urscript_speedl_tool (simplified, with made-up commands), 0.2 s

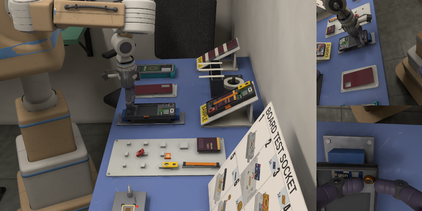R -137 760 1280, 3 100 2, 6 -3 100, 11, tips 0 -15 130, 0 13 130. L -236 499 1537, 17 67 -73, -93 35 11, 126, tips 0 75 146, 0 -74 147. Base. Camera 800, -3 51 86, 100 6 0

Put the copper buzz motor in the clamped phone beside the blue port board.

right: speedl(in_tool([0.000, 0.000, 0.000, 0.00, 0.00, 0.00]), a=5)
right: rq_move(210)
right: set_thumb([0.000, -0.014, 0.001])
right: set_index([0.000, 0.014, 0.000])
left: speedl(in_tool([0.000, 0.000, 0.000, 0.00, 0.00, 0.00]), a=5)
left: rq_move(0)
left: set_thumb([0.000, 0.000, 0.000])
left: set_index([0.000, 0.000, 0.000])
set_base([0.000, 0.000, 0.00])
